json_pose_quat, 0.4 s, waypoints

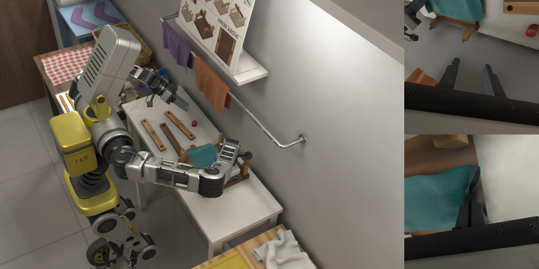R 449 -236 39, 0 11 -99, -1 -99 -11, 2. L 438 83 194, 59 -55 -59, 41 84 -36, 44. Base. Camera -246 -1232 1485, 36 61 -70, 87 -49 1
{"right": {"position": [0.449, -0.236, 0.039], "rotation": [0.054, -0.999, 0.003, 0.001], "gripper": 0.002}, "left": {"position": [0.438, 0.083, 0.194], "rotation": [0.372, 0.124, 0.883, -0.258], "gripper": 0.044}, "base": [0.000, 0.000, 0.000]}

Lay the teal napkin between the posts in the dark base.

{"right": {"gripper": 0.000}, "left": {"position": [0.446, 0.135, 0.238], "rotation": [0.542, 0.212, 0.768, -0.269]}}
